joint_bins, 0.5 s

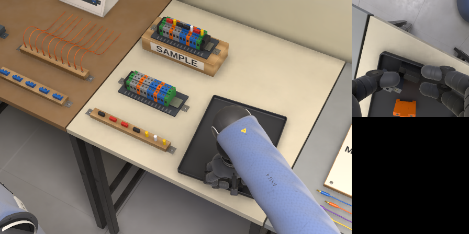R joints 115 52 -115 129 -70 -2 35, 645 -255 871, 20 7 -98, -63 77 -8, 32, tips 0 -28 158, 15 26 160, -15 26 160. Torso joints 573. Base. Camera 27 -706 2181, 40 44 -80, 72 -69 -2

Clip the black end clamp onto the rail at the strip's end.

123 127 127 127 130 123 129 53 128 128 128 128 128 128 128 128 128 128 128 128 128
